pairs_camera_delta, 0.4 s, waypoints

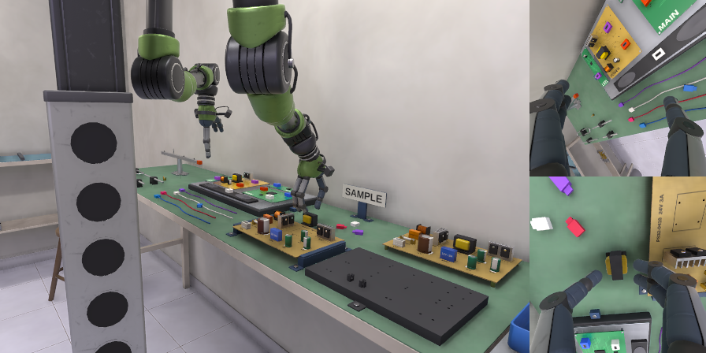R 132 85 1012, -1 98 19, -79 11 -61, 43, tips 0 -31 145, 12 29 146, -12 30 147. L -186 -130 1263, 8 72 69, -15 69 -71, 126, tips 0 75 145, 12 -74 147, -12 -74 147. Base. Camera 342, 1 -98 -19

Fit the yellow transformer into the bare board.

R: position x=+1 y=+29 z=+5 rotation rx=+0.2 ry=+0.0 rz=-0.1 grip=+1 thumb thumb_x=+0 thumb_y=+0 thumb_z=+0 index index_x=+0 index_y=+0 index_z=+0 middle middle_x=+0 middle_y=+1 middle_z=+0 | L: position x=+0 y=+0 z=+0 | base forward=+0 left=+0 turn_left=+0.0
